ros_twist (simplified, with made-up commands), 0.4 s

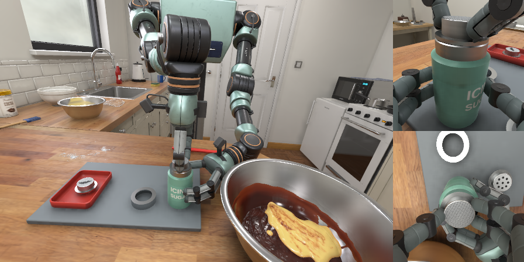R 655 -91 1040, 0 0 -100, -99 15 0, 28, tips 0 -23 145, 12 23 146, -12 22 146. L 651 -86 967, 45 -87 -17, -89 -46 0, 51, tips 0 34 145, 12 -33 146, -12 -33 146. Base. Camera 990 -114 1249, -91 15 -38, 13 99 6

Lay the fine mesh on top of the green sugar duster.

right_twist: {linear: {x: -0.001, y: -0.001, z: -0.001}, angular: {x: 0.00, y: 0.00, z: 0.00}}
right_gripper: {position: 0.027}
right_thumb: {thumb_x: 0.000, thumb_y: -0.024, thumb_z: 0.007}
right_index: {index_x: 0.000, index_y: 0.023, index_z: 0.005}
right_middle: {middle_x: 0.000, middle_y: 0.018, middle_z: 0.005}
left_twist: {linear: {x: 0.000, y: 0.000, z: 0.000}, angular: {x: 0.00, y: 0.00, z: 0.00}}
left_gripper: {position: 0.036}
left_thumb: {thumb_x: 0.000, thumb_y: 0.000, thumb_z: 0.000}
left_index: {index_x: 0.000, index_y: 0.000, index_z: 0.000}
left_middle: {middle_x: 0.000, middle_y: 0.000, middle_z: 0.000}
cmd_vel: {linear: {x: 0.000, y: 0.000}, angular: {z: 0.000}}
